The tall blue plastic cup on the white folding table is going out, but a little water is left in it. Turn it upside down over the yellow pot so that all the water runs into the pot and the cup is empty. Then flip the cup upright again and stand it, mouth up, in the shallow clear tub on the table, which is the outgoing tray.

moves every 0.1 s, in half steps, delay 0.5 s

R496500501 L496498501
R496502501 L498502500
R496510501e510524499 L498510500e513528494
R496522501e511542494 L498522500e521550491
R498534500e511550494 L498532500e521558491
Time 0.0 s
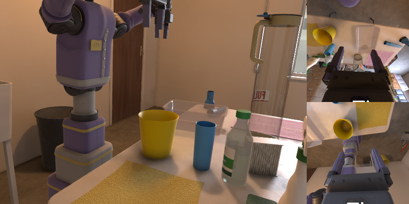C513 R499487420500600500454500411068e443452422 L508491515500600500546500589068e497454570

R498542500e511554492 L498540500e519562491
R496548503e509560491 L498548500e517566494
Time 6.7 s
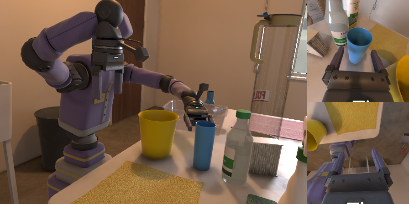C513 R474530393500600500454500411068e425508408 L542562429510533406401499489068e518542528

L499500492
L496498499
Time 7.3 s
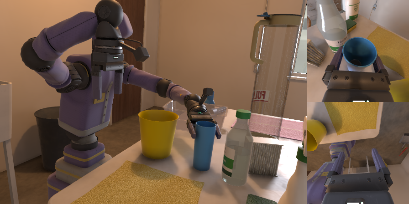C513 R474530393500600500454500411068e425508408 L544563420510533406401499489068e514544516

L495496505500500500495
L495496505500500500495
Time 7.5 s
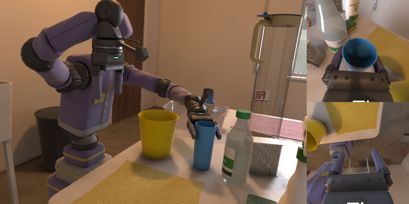C513 R474530393500600500454500411068e425508408 L544564419511533406401500489068e514545515

hold
L497498504498500498495
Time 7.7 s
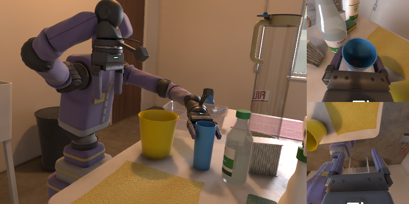C513 R474530393500600500454500411068e425508408 L544563419511533406401500489068e514545515

hold
L495498505500500500500
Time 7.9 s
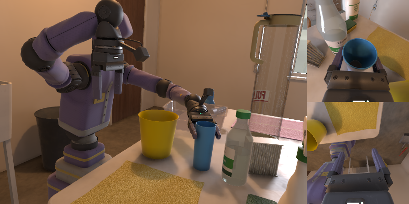C513 R474530393500600500454500411068e425508408 L544563419510533406401499489062e514545515

hold
hold
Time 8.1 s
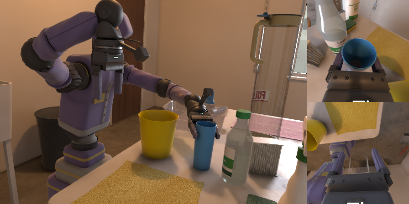C513 R474530393500600500454500411068e425508408 L544563419510533406401499489059e514544515

hold
L497490504
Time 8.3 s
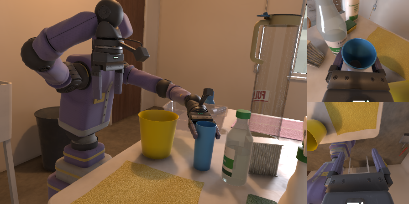C513 R474530393500600500454500411068e425508408 L544563419511532406401500489059e514545515

L497480504
L495464505
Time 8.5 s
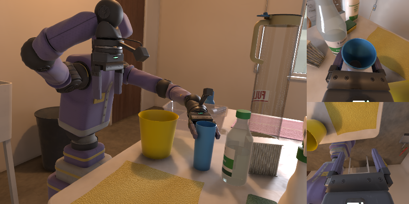C513 R474530393500600500454500411068e425508408 L544563419511533406401500489059e514545515

L495450505
L493434507
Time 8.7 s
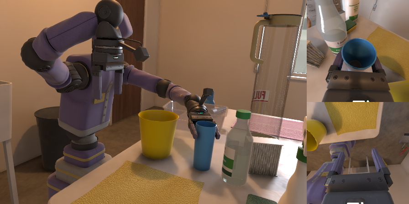C513 R474530393500600500454500411068e425508408 L544563419510533406401500489059e514545515

L491424507500498500500
L487418508
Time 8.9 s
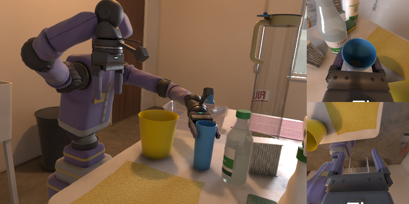C513 R474530393500600500454500411068e425508408 L544562419510533406401500489059e514544515

L481416509500496500500
L471418512500492500500
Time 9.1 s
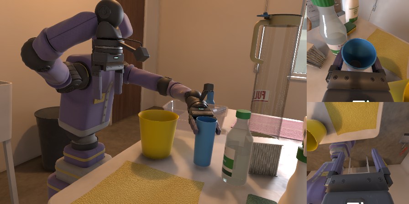C513 R474530393500600500454500411068e425508408 L544558419510533406401500489059e514542515

L464426515498488500500
L454438520497484506500
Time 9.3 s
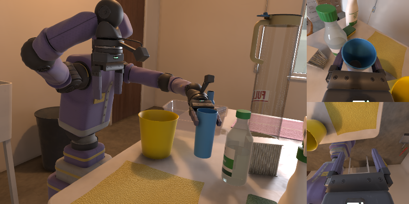C513 R474530393500600500454500411068e425508408 L543551419511533406401500489059e515538516

L446452521498482512500
L442468522496482517500
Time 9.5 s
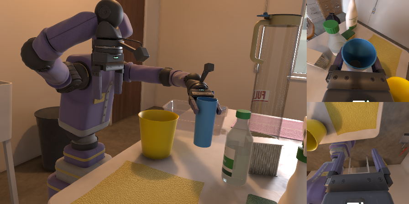C513 R474530393500600500454500411068e425508408 L542542420512533406401499487059e516532517

L440478522495480521500e498486512
L440486522493480523500e499494504
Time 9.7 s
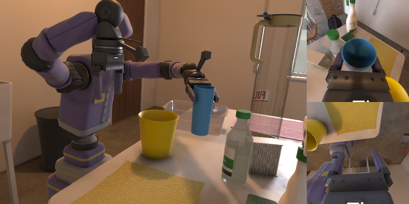C513 R474530393500600500454500411068e425508408 L539533421515533407401500484059e517524519

L440490522493480523500
L437494525493482523500
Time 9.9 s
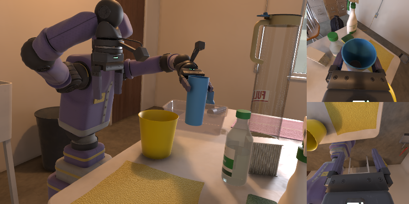C513 R474530393500600500454500411068e425508408 L534527423520533408403497477059e516517522

R499498504 L435498525491484523500
L433504525493484521500
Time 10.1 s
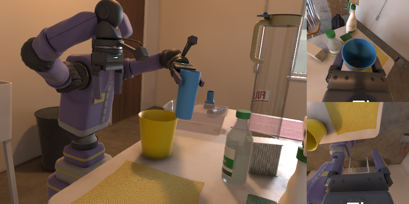C513 R474530393500600500454500411068e425508408 L528524425525533409405490471059e515513524

L432508523494486519500e495498478
L440508520496492513500e493494481
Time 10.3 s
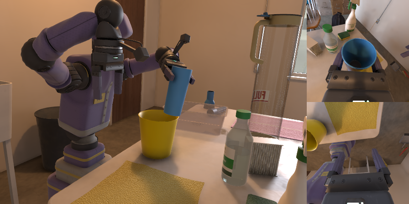C513 R474530393500600500454500411068e426508408 L521522427529532410409481464059e515512526

L450508519497494508500
L466508515
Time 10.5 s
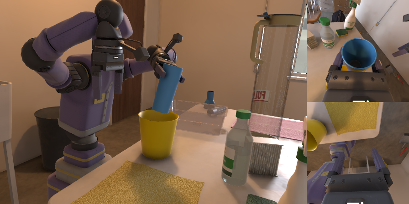C513 R474530393500600500454500411068e426508408 L514521430532532411413473459059e515512526

L479504509
hold
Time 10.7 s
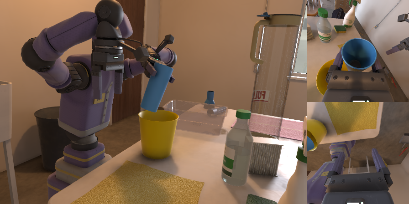C513 R474530393500600500454500411068e426508408 L507522432535532412418465454059e515512524

L496500503
hold
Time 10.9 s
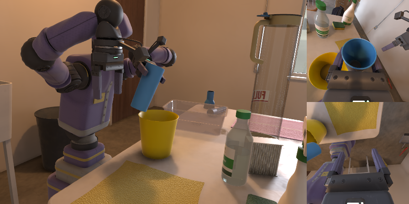C513 R474530393500600500454500411068e426507408 L501523434537532413421462453059e514511523

hold
hold
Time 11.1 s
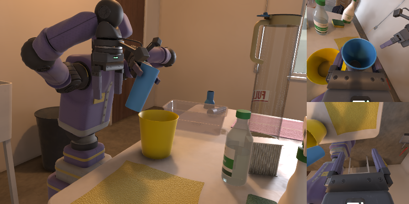C513 R474530393500600500454500411068e426508408 L498524435537532413422460452059e514511521

hold
hold
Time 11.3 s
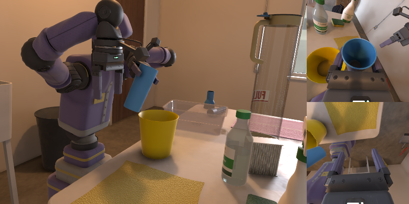C513 R474530393500600500454500411068e426508408 L497524435537532413422460452059e514511521

L501500504
hold
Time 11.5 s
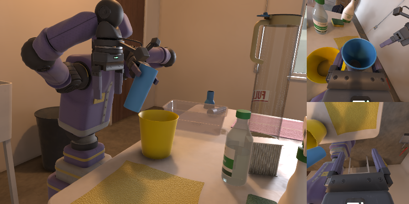C513 R474530393500600500454500411068e426508408 L497524435537532413422460452059e514511521

hold
hold
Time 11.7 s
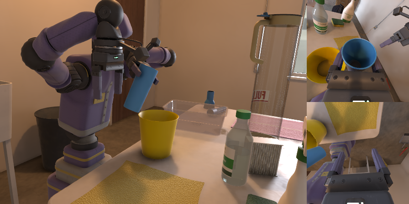C513 R474530393500600500454500411068e426508408 L497524435537532413422460452059e514511521

L497504504499506504500
L493514509495514511500
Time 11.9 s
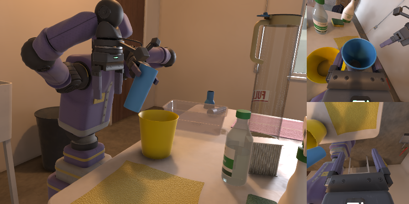C513 R474530393500600500454500411068e426508408 L497524435537532413422460452059e514511521

L490526513492526517500
L486536518489536526500
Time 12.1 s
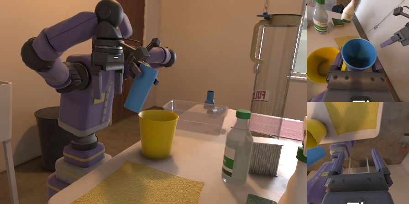C513 R474530393500600500454500411068e426508408 L497524435537532413422460452059e514511521

L485540522488540532500e516558562
L485538524490542534500
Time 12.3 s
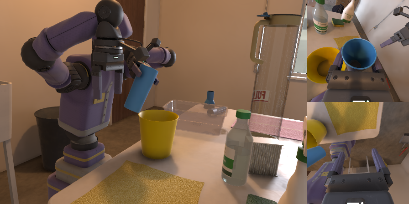C513 R474530393500600500454500411068e426508408 L497524435536533413422460453059e514511521

L487534524493542537500
L489530522493540539500
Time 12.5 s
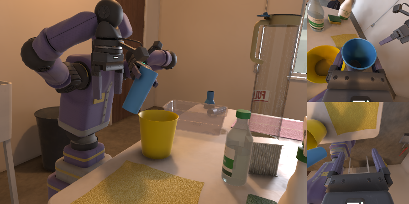C513 R474530393500600500454500411068e426508408 L496527436528532410421455459059e515514523

L492522517493532539500
L500512512495522539500e485408492
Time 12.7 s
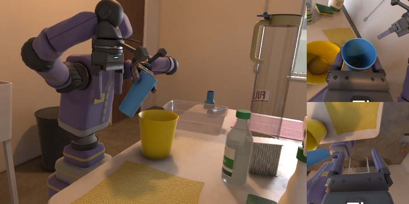C513 R474530393500600500454500411068e426508408 L495531438511531405421445473059e518520529

L503506510499514534500e485424480
L499504510502512532500
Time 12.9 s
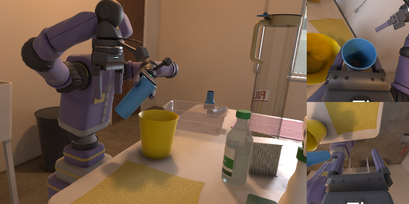C513 R474530393500600500454500411068e426508408 L493535441491528404426434487059e519525536

L499502506502506530500
L500498502502502530500
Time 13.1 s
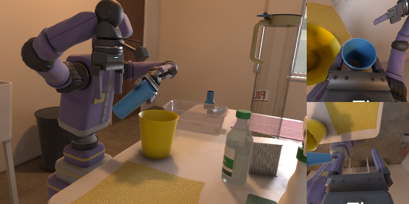C513 R474530393500600500454500411068e426508408 L492539443473523406436423499059e519526541

L500496500500500530500
L502494500500500530500
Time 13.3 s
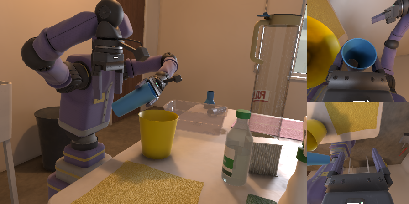C513 R474530393500600500454500411068e425508408 L493540443464517408448414505059e517517541

L502492500502498530500
L502490500502498530500
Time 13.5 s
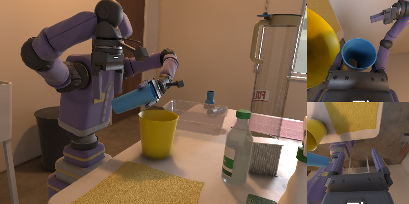C513 R474530393500600500454500411068e425507408 L493540444459513410460409506059e516512539

L502488502502500530500
L504488501502500528500
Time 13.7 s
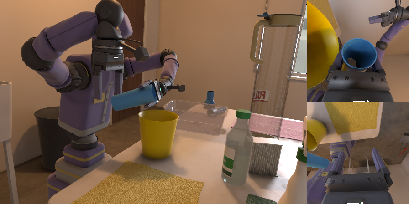C513 R474530393500600500454500411068e425507408 L494540444457509410470405505059e516513538

L504486499502500528500
L504484499502502530500
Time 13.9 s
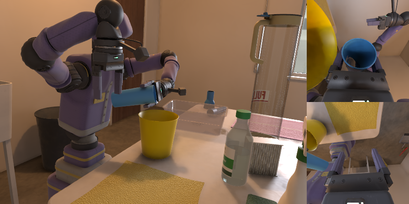C513 R474530393500600500454500411068e425507408 L494540444457504410482402505059e517514538

L506482499502502528500
L506482501504502528500
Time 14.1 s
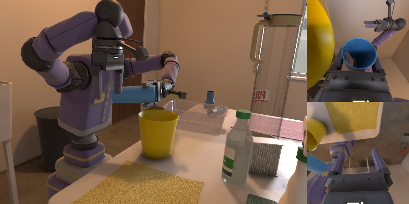C513 R474530393500600500454500411068e425507408 L494539443457500410493400504059e517515538

L506480501504500530500
L508478499504498532500
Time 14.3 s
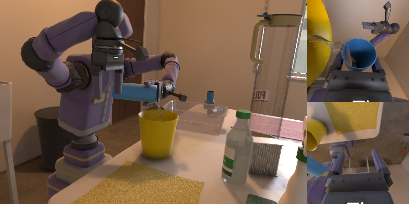C513 R474530393500600500454500411068e425507408 L495537443457496410504400503059e517515537

L512476496505496536500
L516472496507492537500
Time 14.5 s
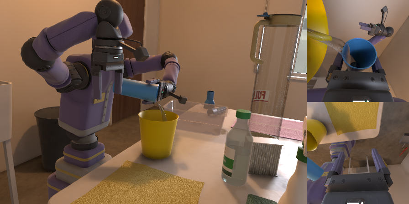C513 R474530393500600500454500411068e425507408 L496536443457492410516401502059e517516537

L520468497510488543500
L522466497510484547500e499498506
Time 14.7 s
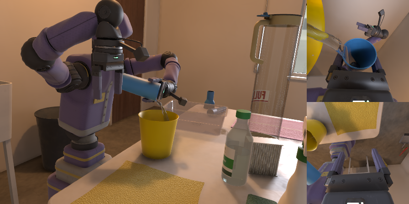C513 R474530393500600500454500411068e425507408 L497534443458488410527404500059e517515536

L520466499511480551500e497492508
L516468502509476553500e497490510
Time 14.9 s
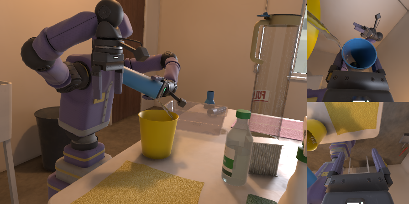C513 R474530393500600500454500411068e425507408 L498531442460485410539408498059e517515537

L513472504507476556500e494482503
L511478507504478558500e494478499
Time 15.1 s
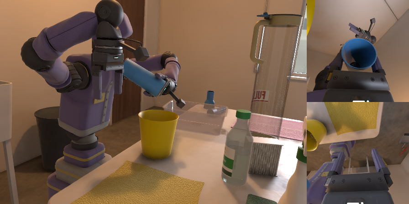C513 R474530393500600500454500411068e425507408 L500528441466482408553415497059e517515537

L509488507501482556500e495486495
L509498507497486555500e501500492
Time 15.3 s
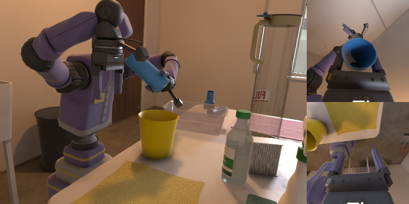C513 R474530393500600500454500411068e425508408 L503525440476481405568427498059e517515539

L507506507496492549500e505514495
L505510505497498539500e505516495
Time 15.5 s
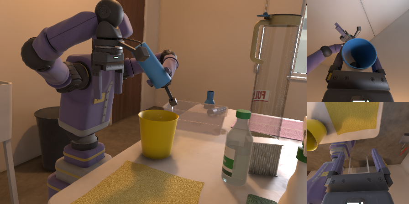C513 R474530393500600500454500411068e425507408 L505521441489480403582443502059e517514540

L503508504498500527500
L501506504498502514500
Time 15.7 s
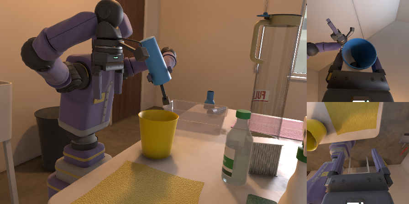C513 R474530393500600500454500411068e425508408 L506519441501480402592462509059e516511540

L499502504499502506500
hold
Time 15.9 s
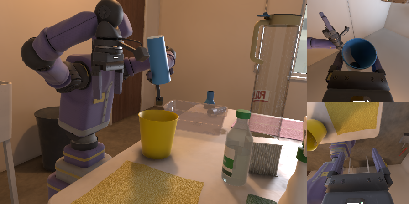C513 R474530393500600500454500411068e426507408 L507520441510481402597482513059e515510540

hold
hold
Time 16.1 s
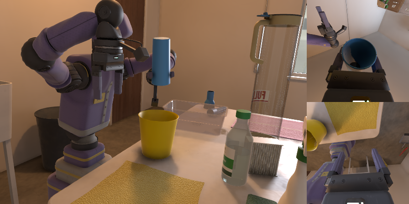C513 R474530393500600500454500411068e426508408 L508521442513481403599495514059e516512539

hold
hold
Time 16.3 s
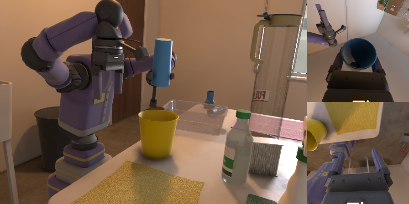C513 R474530393500600500454500411068e426508408 L508522442513481403599500513059e516513539

hold
hold
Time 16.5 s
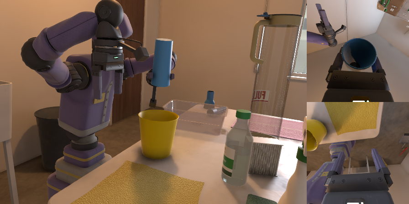C513 R474530393500600500454500411068e426508408 L508522442513481403599500513059e516513540

hold
hold
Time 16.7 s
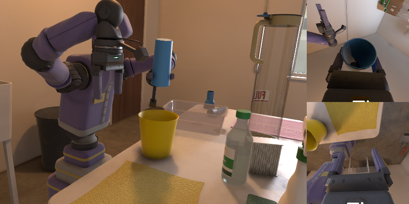C513 R474530393500600500454500411068e426508408 L508522442513481403599500513059e516513540

hold
L498498502501498492500
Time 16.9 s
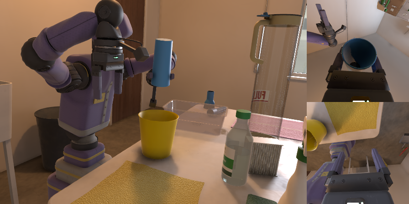C513 R474530393500600500454500411068e426508408 L508522442513481403599500513059e516513540

L498496502505496479500
L498494502511494462500
